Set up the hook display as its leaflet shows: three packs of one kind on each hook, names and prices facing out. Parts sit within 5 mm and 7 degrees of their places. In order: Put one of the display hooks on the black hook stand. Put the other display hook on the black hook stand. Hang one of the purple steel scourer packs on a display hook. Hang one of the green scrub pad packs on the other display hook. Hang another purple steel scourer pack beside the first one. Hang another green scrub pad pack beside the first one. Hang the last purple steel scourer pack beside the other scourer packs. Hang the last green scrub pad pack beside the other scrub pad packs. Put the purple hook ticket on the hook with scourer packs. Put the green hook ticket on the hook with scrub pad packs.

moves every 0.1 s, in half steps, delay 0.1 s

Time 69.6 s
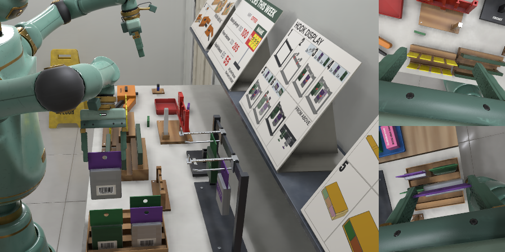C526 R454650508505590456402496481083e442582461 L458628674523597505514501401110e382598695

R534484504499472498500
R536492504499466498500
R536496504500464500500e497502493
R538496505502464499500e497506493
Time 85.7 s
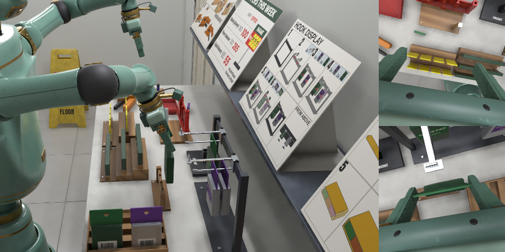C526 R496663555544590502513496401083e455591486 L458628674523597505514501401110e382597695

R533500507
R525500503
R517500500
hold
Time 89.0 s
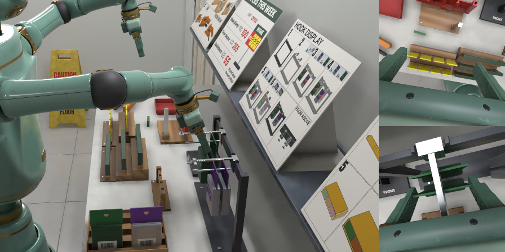C526 R520665559544590503514497401097e458597497 L458628674523597505514501401110e382597695

R500498500
R500498500
hold
hold
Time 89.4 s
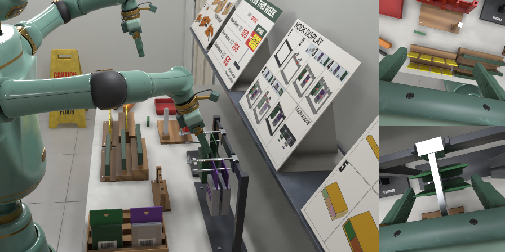C526 R520665559544590503514497401093e458597497 L458628674523597505514501401110e382597695

hold
hold
R495492498
R489482498
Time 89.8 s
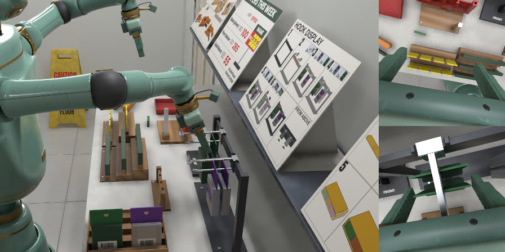C526 R520664558544590503514497401093e458597497 L458628674523597505514501401110e382597695

R482468496
R475458497
R473452497
R473450495
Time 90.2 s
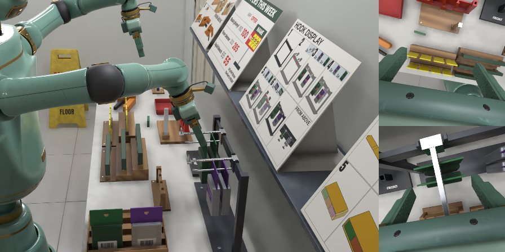C526 R515656558544590503514497401093e456591493 L458628674523597505514501401110e382597695

R473452491498504501500
R473460485498508501500
R475474473500516500500
R476486464500524500500
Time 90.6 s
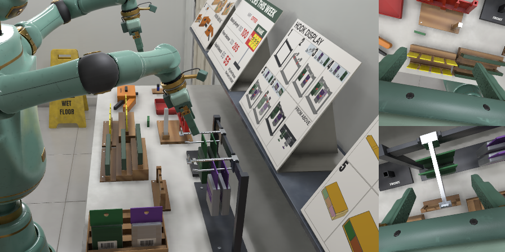C526 R509647554545590500507497400093e454584489 L458628674523597505514501401110e382597695

R477494457500530500500
R478498453501534502500
R477500451501534502500
R475500452500534500500
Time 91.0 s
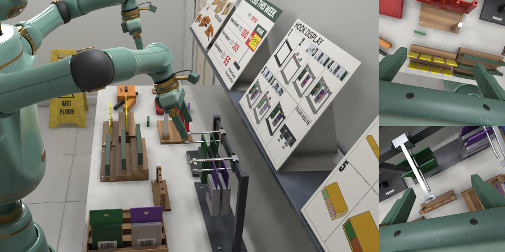C526 R505647544543590490483497402093e452581484 L458628674523597505514501401110e382597695

R475502452498536501500e494500479
R478502453498536501500e495502481
R478504453498534501500e491492482
R476504453500534500500e491492482
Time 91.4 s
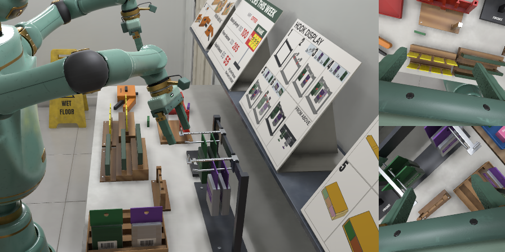C526 R500648534539590479458497410093e450581480 L458628674523597505514501401110e382598695

R473504452500534500500
R475502450498536501500
R475500452498536501500
R474502454500534500500
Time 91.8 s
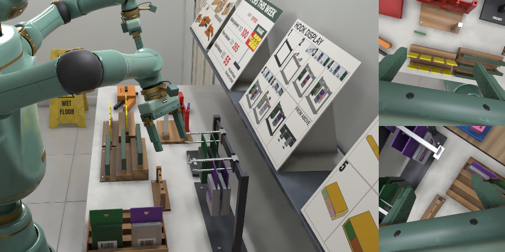C526 R494648524532589469435497424093e448580475 L458628674523597505514501401110e382598695

R474504454500534500500
R476510453500534500500
R477520455498534501500
R476532460499532503500
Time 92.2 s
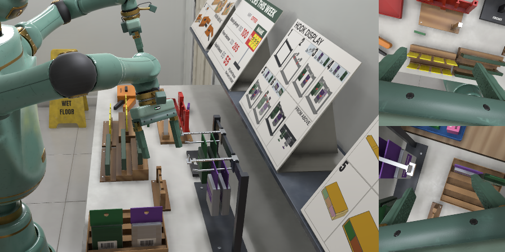C526 R488651514523589462418497443093e446580470 L458628674523597505514501401110e382598695

R478538464501530502500
R478542465500530500500
R478546465500530500500
R480548465500530500500
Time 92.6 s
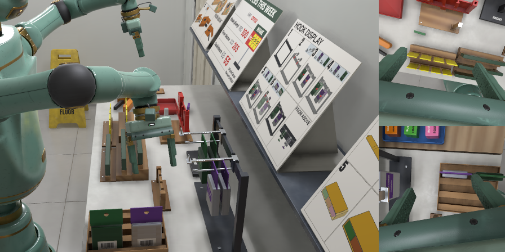C526 R484660506513590458407497464093e447586466 L458628674523597505514501401110e382598695

R481546467500528500500
R484544470500526500500
R488536479500520500500
R491530486500514500500
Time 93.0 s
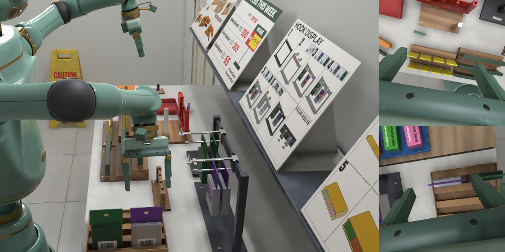C526 R480670500505590456402497482093e447592463 L458628674523597505514501401110e382598695

R495524493
R497518499500502500500
R497516499
R499514498
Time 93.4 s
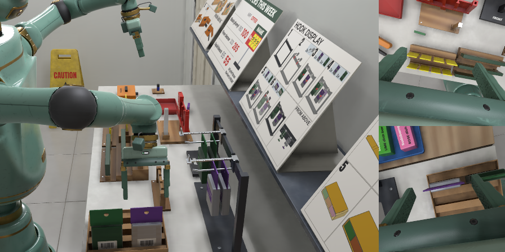C526 R480674499503590456401496486093e447595463 L458628674523597505514501401110e382598695

R500514500
R500514500
R500510500
R500506500
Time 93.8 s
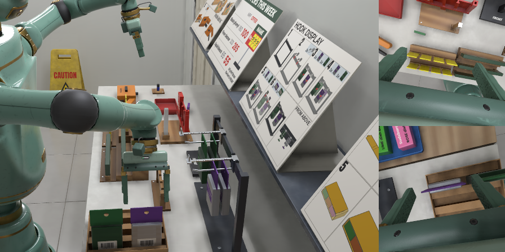C526 R480677499503590456401497485093e448596463 L458628674523597505514501401110e382598695

hold
hold
hold
R498506501
R500512500
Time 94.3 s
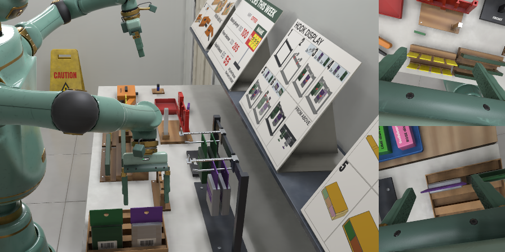C526 R480678499503590456401497485093e448597463 L458628674523597505514501401110e382598695

R500520500
R499524498
R499526498
R499526498
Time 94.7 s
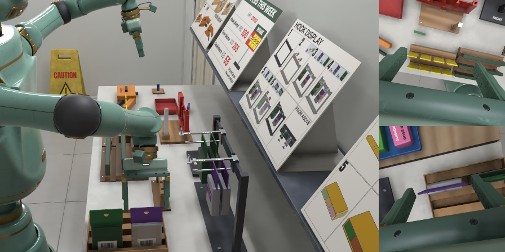C526 R480683499503590456401496485093e449600464 L458628674523597505514501401110e382598695

R500522500
R500516500
R497508499
hold
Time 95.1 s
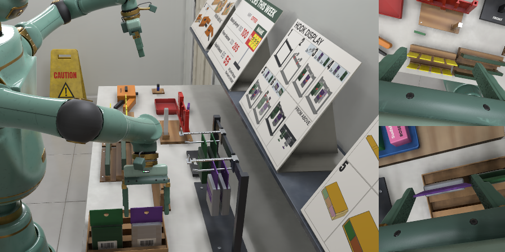C526 R480687499503590456401497485093e450602464 L458628674523597505514501401110e382598695

hold
hold
R500498500500500500496
hold
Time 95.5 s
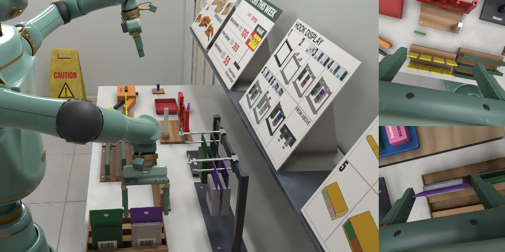C526 R480687499503590456401497485089e450602464 L458628674523597505514501401110e382598695

R500500500500500500496
hold
R500500500500500500496
hold
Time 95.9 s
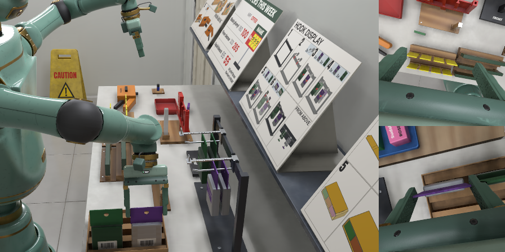C526 R480687499503590456401496485083e450602464 L458628674523597505514501401110e382598695

R498498501500500500496
hold
R499498498500500500496
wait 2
R498500501
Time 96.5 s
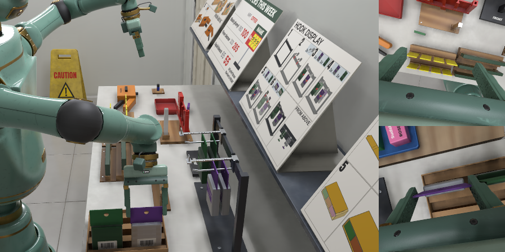C526 R480687499503590456401496486083e450602464 L458628674523597505514501401110e382598695

hold
R498496501
R500490500
R498482501
R498474501
R498468501
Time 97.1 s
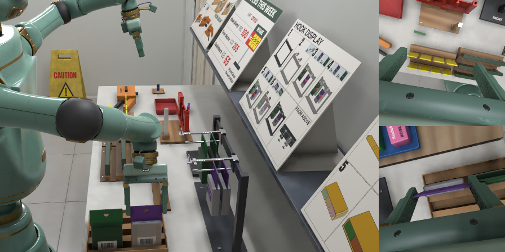C526 R480685499503590456401496485083e449600464 L458628674523597505514501401110e382598695

R500464500
R500462500
R501458502
R501458504
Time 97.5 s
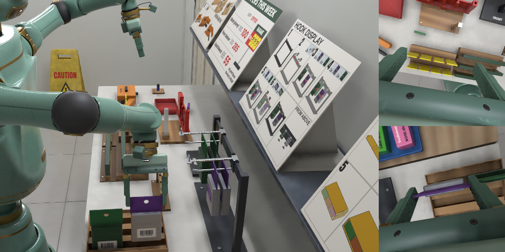C526 R480677499503590456401496485083e448595463 L458628674523597505514501401110e382598695

R502458506
R503458507500496500500
R504460509500494500500
R504468509500490500500
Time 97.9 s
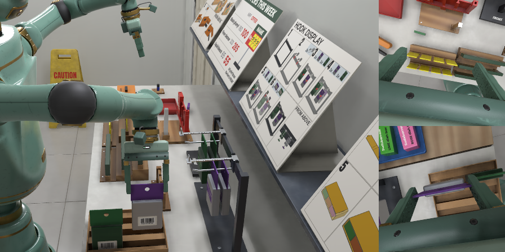C526 R481668500504590456401497483083e447590463 L458628674523597505514501401110e382598695

R506476511500482500500
R508486510500474500500
R508492510499468498500
R509494512500466500500
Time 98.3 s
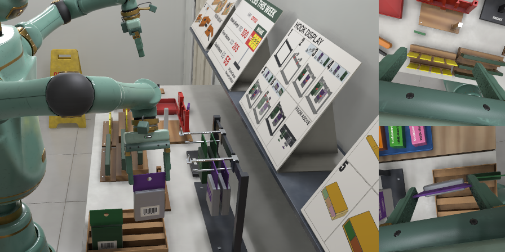C526 R482663503511590457405497468083e446587463 L458628674523597505514501401110e382598695

R509496514500466500500
R510496515500464500500
R510496515500464500500
R509496514500464500500
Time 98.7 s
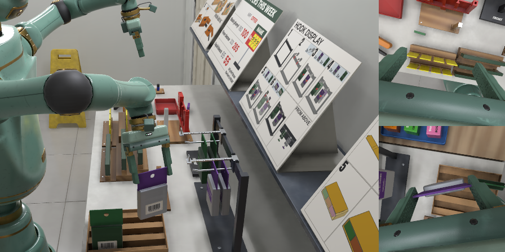C526 R485663506522590461417496444083e445586463 L458628674523597505514501401110e382598695

R509498514500464500500
R511498513502466499500
R511498513502466499500
R511498511500466500500
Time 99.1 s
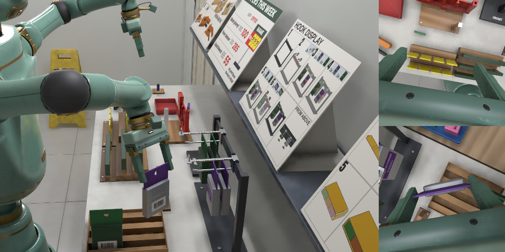C526 R487662508532590469435497424083e444586461 L458628674523597505514501401110e382598695

R512500510500466500500
R514500508500466500500
R515500507500464500500
R515500507499466498500
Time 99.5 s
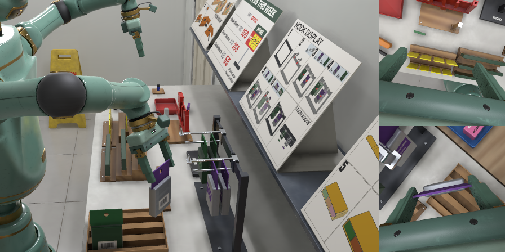C526 R491662511539590478457496410083e442587458 L458628674523597505514501401110e382598695

R514500508499466498500
R514500508500466500500
R515502507502466499500
R515502507502466499500
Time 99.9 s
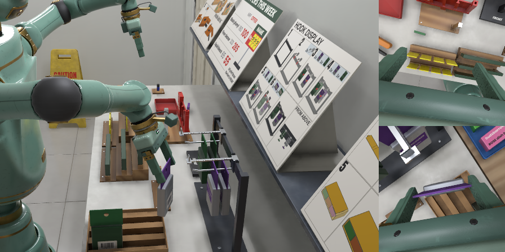C526 R494663512543589489482496402083e441588455 L458628674523597505514501401110e382598695

R515500507500466500500
R515500507500468500500
R518500508500474500500
R524500506500482500500
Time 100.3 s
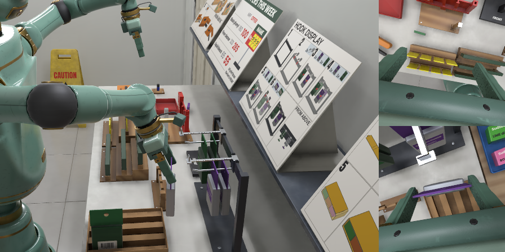C526 R498663514545589500507497400083e440590453 L458628674523597505514501401110e382598695

R530500506500490500500
R533500507
R533498507
R527496505
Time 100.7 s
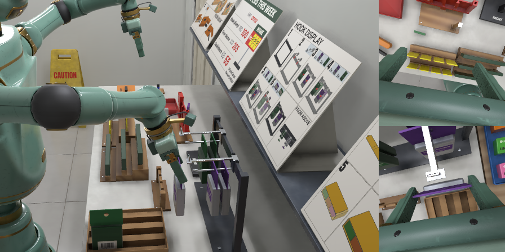C526 R505663515544590503513497401083e443591457 L458628674523597505514501401110e382598695

R520498501
R511498500
R504498499
R500498500500498500500
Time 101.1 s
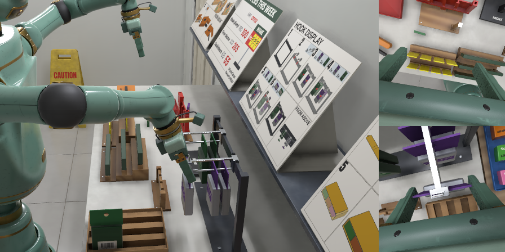C526 R509663516544590503513497401083e444591458 L458628674523597505514501401110e382598695

hold
hold
R503500501
R505502502
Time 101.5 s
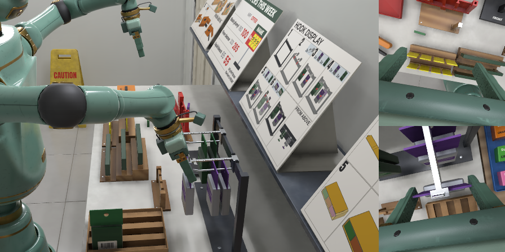C526 R509663516544590503514497401083e444591458 L458628674523597505514501401110e382598695

R510502503
R512500504
R512500504
R513502501
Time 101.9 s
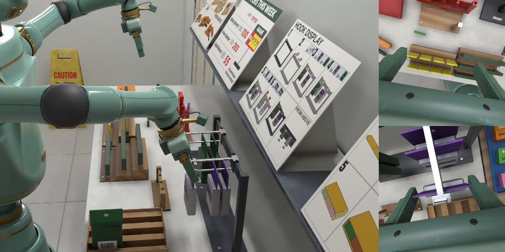C526 R511664517544590503514497401083e445592460 L458628674523597505514501401110e382598695

R511502500
R511502500
R511502502
R513502501
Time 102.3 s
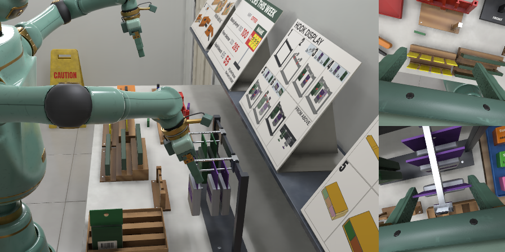C526 R514664517544590503514497401083e446593462 L458628674523597505514501401110e382598695

R515500501
R515498501
R514498503
R511500502
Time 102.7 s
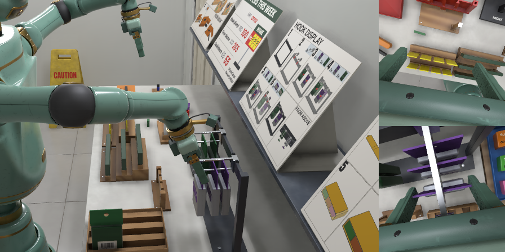C526 R518665517544590503514497401083e448593464 L458628674523597505514501401110e382598695

R507500502
R504500500
hold
R500502500
